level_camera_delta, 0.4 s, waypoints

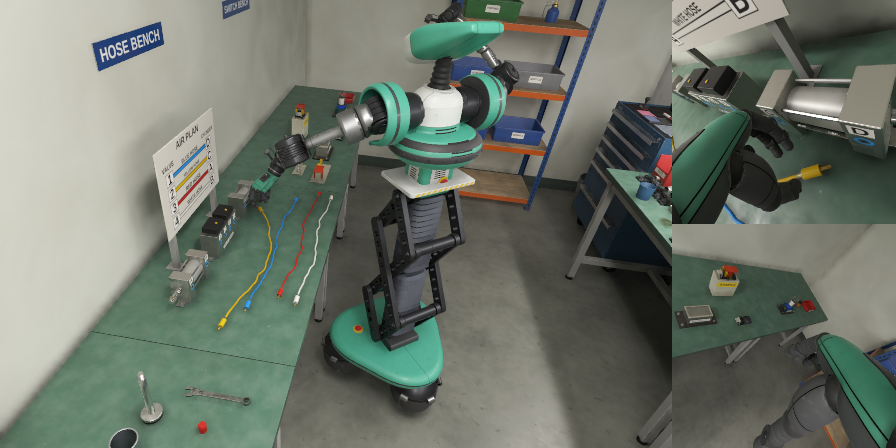R 415 424 1975, 0 100 0, -47 0 88, 96, tips 15 -12 123, 21 106 124, 4 106 125, -13 107 122, -28 104 102. L -251 937 1533, -2 100 5, 77 -1 64, 34, tips 14 -23 124, 24 -71 125, 5 -72 125, -10 -41 66, -21 -39 59. Base. Camera 992, 4 56 83, 100 -6 0

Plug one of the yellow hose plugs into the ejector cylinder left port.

R500500500 L497513512495523504499t500500500i499501500m501501500r500500499l499500500 B500500500
